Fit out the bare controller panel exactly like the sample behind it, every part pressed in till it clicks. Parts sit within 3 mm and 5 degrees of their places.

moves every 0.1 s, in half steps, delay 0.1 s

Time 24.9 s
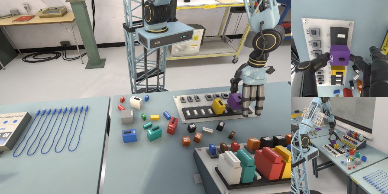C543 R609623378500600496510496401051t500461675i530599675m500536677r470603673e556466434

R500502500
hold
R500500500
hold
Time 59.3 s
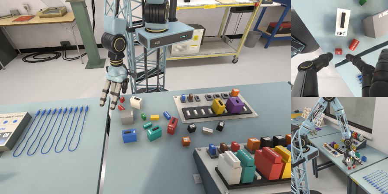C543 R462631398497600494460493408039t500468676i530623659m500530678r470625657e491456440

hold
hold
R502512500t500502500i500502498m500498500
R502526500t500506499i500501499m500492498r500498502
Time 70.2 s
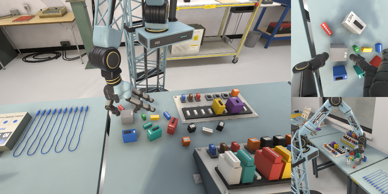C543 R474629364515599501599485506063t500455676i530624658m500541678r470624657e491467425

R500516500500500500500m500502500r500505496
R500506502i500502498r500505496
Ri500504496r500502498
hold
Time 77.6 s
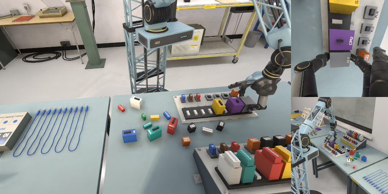C543 R622631379498599514490486598056t500459675i530606671m500538678r470597676e562480422

R500482500t500496500i500501499m500505500r500502499
R498464500t500492500i500509493m500509500r500514492
R478448493500504500500t500492500i500511492m500507500r500516490e481466521
R441448483500510500500t500496501i500513490r500516490
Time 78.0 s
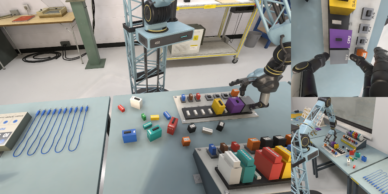C543 R622626379498599514490486598067t500454675i530611668m500544678r470605672e561478424

R406454470498516500500i500510492r500514489
R384464466496520500500i500507494r500511491
R376474464496522500500i500504496r500505496
R374482462498522500500r500508493
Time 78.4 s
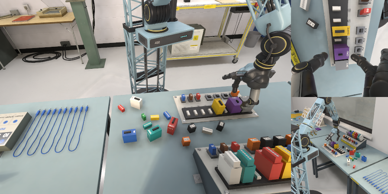C543 R603617373500599512501488599072t500451676i530623659m500546678r470619662e551469427

R374486460498522500500i500502499r500505496e442476507
R374490462496522502500r500502498
R376494464496520502500
R374500462496520502500
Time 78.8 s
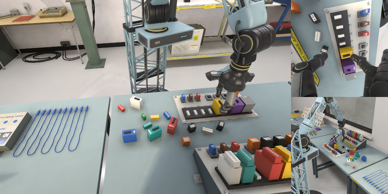C543 R578615365502600509517490598072t500451676i530625657m500546678r470624658e539464429

R370504460496522502500
R372508464496522502500
R376512464496522502500
R378516462496520502500e457508486
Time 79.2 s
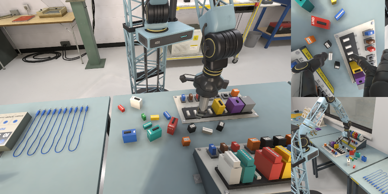C543 R553616358502600507531493595071t500451676i530625657m500546678r470624657e527462428

R392518467496518502500e463512486
R415520474496514502500e471512485
R437520483498512502500e477512487
R457516488498508500500e485510489
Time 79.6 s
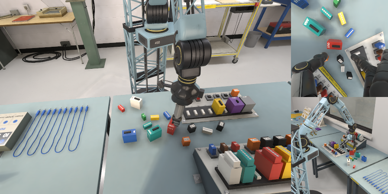C543 R532620351502600504542495591071t500451676i530625657m500546678r470624657e519464425

R476514493
R488514497
R496514498500502502500
R498512500
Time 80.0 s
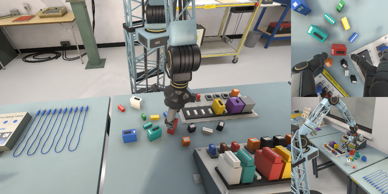C543 R528623350502600504544496589071t500451676i530625657m500546678r470624657e516466423

R500506500
hold
hold
hold
R500514500
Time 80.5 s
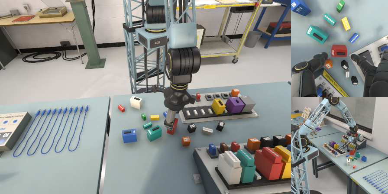C543 R527624350502600504545496589071t500451676i530625657m500546678r470624657e517467422

R500528500498498498500t500506499i500498502m500491499r500498502
R500540500t500501500i500499500m500499500r500500499
R500538500t500505500m500494500r500499500
R500530502t500500501i500502498m500502500r500501499
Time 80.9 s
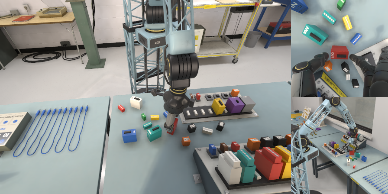C543 R527630350502600503544496589065t500454676i530622659m500542678r470623658e516470419

R500518500m500501500r500502499
Rt500499500i500505496
Ri500504496
Ri500502498
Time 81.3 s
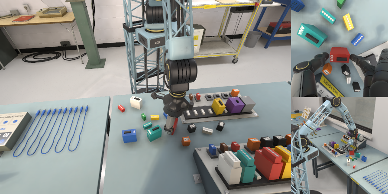C543 R528633350502600503545496589065t500454676i530624658m500543678r470625656e516472417

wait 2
Rt500504500m500497501
Rt500505500m500495501
Rt500505500m500495500
Rt500505500m500495500
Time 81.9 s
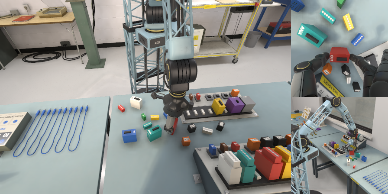C543 R527633350502600503545496589059t500457676i530625656m500540678r470625657e516472417

Rt500505500m500494500
Rt500501500m500498500
Rt500513497i500496504m500480495r500498502
Rt500525492i500493506m500462486r500494505
Rt500533489i500493506m500453480r500491508
Rt500530490i500492506m500456482r500492506
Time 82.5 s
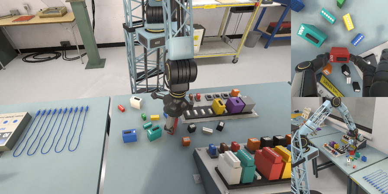C543 R527633350502600503545496589052t500461676i530622660m500536678r470622659e516472417

R500488502500502500500i500492506m500457483r500492506
R502468502t500528492i500492506m500459484r500492506
R510456506500514500500t500527492i500492505m500460485r500492505
R525458511500536500500t500526492i500492505r500492505
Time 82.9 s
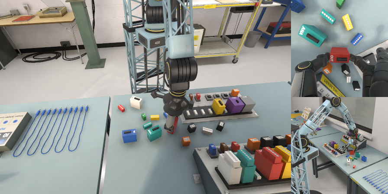C543 R528631350502600503545496589051t500462675i530612667m500536678r470612667e516470418

R537472518500556500500t500526493i500492505m500461486
R547480522500566500500t500525493i500492504r500494503
R547488524502570500500m500462486
R547490524502570500500i500496502r500495502e563486523
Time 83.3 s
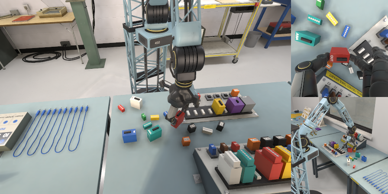C543 R534624353504600502572496569051t500462675i530602673m500536678r470604672e523465424

R547492524502570500500i500495502r500495502
R549494526500570502500r500495502
R547494524500570502500
R547494524500568500500
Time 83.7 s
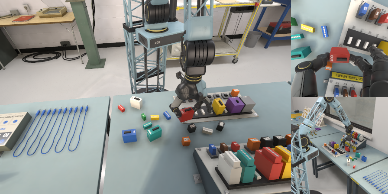C543 R544623358504600501596496526051t500462675i530596676m500536678r470597675e535463429

R547494524500568500500
R547496524500570500500
R549496524500570500500
R547496524500570500500
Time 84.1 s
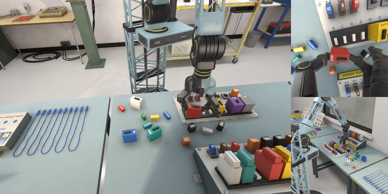C543 R553622362504600499597496477051t500462675i530595676m500536678r470595676e546461434

R547494524500570500500e568500535
R547496524500570500500
R549498526500570500500
R547498524500570500500
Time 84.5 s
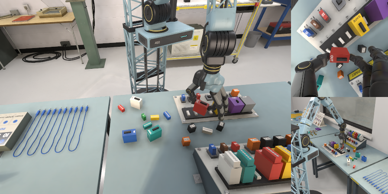C543 R563621367503600497575495434051t500462675i530595676m500536678r470595676e559461441

R547500524500568500500
R547502524500566500500
R541504520500560500500
R533504514500548500500
